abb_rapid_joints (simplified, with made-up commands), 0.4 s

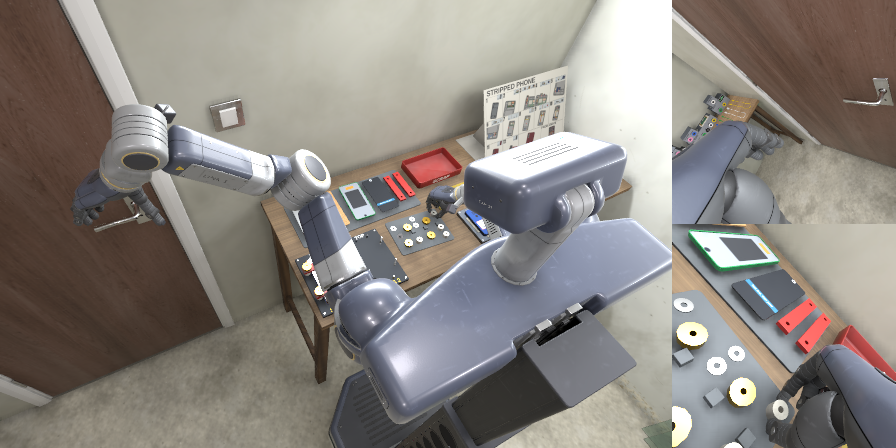R joints 77 21 -62 95 36 -71 -28, 474 -315 880, 0 0 -100, 97 26 0, 7, tips 15 31 124, 15 63 125, 6 43 74, -10 40 66, -21 39 59. L joints 5 112 51 72 -83 -100 -27, 423 527 1367, 0 0 -100, -59 -80 0, 96, tips 15 12 123, 21 -106 124, 4 -106 125, -13 -107 122, -28 -104 102. Torso joints 656. Base. Camera -111 399 1919, 52 -29 -80, -44 -90 4
T_ROB_R: MoveAbsJ [76.8,20.5,-61.6,95.5,35.7,-71.4,-27.6], v10, fine, tool0;
T_ROB_R: g_MoveTo 7.1;
T_ROB_R: Set_thumb [14.9,31.0,124.3];
T_ROB_R: Set_index [15.2,62.8,125.5];
T_ROB_R: Set_middle [6.3,43.5,74.0];
T_ROB_R: Set_ring [-9.9,40.5,65.6];
T_ROB_R: Set_little [-21.5,39.1,59.3];
T_ROB_L: MoveAbsJ [4.9,112.2,51.1,72.4,-82.6,-100.3,-27.1], v10, fine, tool0;
T_ROB_L: g_MoveTo 96.0;
T_ROB_L: Set_thumb [15.1,12.0,123.1];
T_ROB_L: Set_index [21.1,-105.7,124.2];
T_ROB_L: Set_middle [4.0,-106.2,125.3];
T_ROB_L: Set_ring [-12.5,-106.9,121.5];
T_ROB_L: Set_little [-28.1,-104.4,102.2];
Set_torso [656.4];
Set_base [0.0,0.0,0.0];

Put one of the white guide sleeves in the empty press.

T_ROB_R: MoveAbsJ [76.7,20.8,-61.4,96.0,35.8,-71.9,-27.2], v10, fine, tool0;
T_ROB_R: g_MoveTo 0.0;
T_ROB_R: Set_thumb [16.0,40.6,121.1];
T_ROB_R: Set_index [17.2,52.1,121.9];
T_ROB_R: Set_middle [6.3,43.5,71.0];
T_ROB_R: Set_ring [-9.9,40.5,62.6];
T_ROB_R: Set_little [-20.5,39.1,56.3];
Set_base [0.1,0.0,0.0];
